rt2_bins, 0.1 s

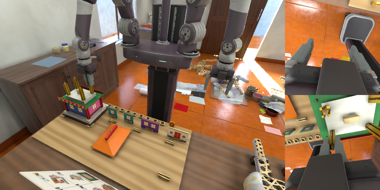R 369 -289 962, 1 0 -100, -1 -100 0, 15. L 165 375 983, 1 1 -100, 0 -100 -1, 94. Base. Camera 893 280 1384, -75 -33 -58, -41 91 1

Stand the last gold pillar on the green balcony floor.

0 128 128 127 128 128 128 254 128 128 128 128 128 128 0 128 128 128
